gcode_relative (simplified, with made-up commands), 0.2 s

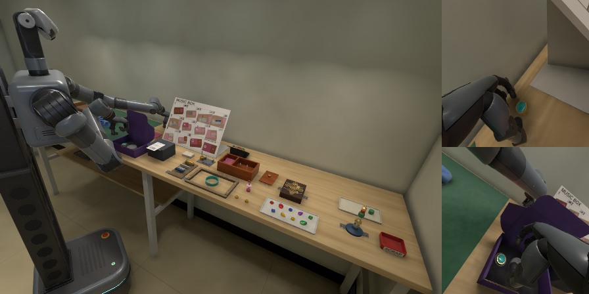R 342 194 98, 0 5 -100, 95 32 2, 19, tips 17 21 108, 26 71 109, 6 44 75, -13 40 66. L 715 336 20, 2 -4 -100, -100 -5 -2, 25, tips 17 -17 107, 27 -75 109, 6 -44 75, -13 -40 67. Base. Camera 111 -1121 670, 53 72 -45, 82 -56 7

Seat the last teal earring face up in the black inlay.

T1 G91 G1 X0.0 Y0.0 Z0.0 A0.0 B0.0 C0.0 S20.1
T2 G91 G1 X3.2 Y-3.7 Z-1.9 A0.0 B0.0 C0.0 S25.7
